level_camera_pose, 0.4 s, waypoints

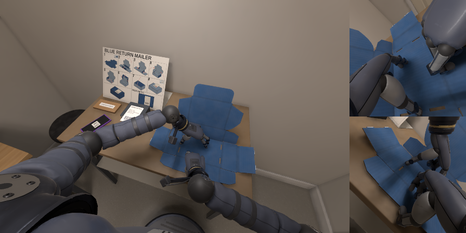R 61 605 238, 0 99 13, 3 -13 99, 25, tips 20 17 111, 17 70 108, 6 43 74, -10 40 66, -22 39 60. L 94 600 351, 4 100 3, -99 3 11, 96, tips 13 14 122, 24 -107 124, 5 -106 125, -10 -40 66, -21 -39 60. Base. Head 17 49. Camera 615, 0 75 66, 100 0 0
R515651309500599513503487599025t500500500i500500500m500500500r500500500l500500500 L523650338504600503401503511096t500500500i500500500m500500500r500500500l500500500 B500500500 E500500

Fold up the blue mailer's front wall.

R517644315501599513503487599011t496511494i500499500l500500499 L523655337500600501401500511096t506495501m503496502
